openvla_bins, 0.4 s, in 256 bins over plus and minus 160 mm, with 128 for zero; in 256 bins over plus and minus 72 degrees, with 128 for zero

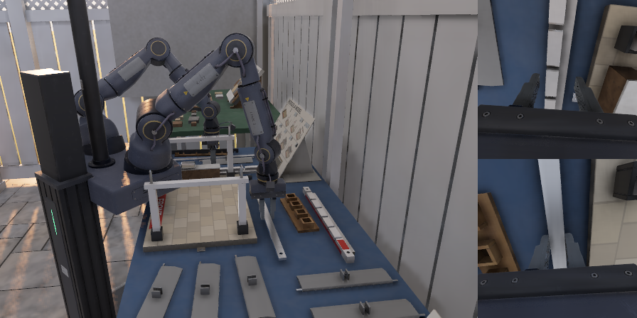R 93 184 1244, 2 93 36, -99 6 -10, 22. L -111 6 1638, 2 94 35, 11 35 -93, 51. Base. Camera 1428, -2 -94 -35

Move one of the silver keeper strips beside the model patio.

128 143 134 127 129 127 80 130 163 141 128 129 128 26 128 128 128
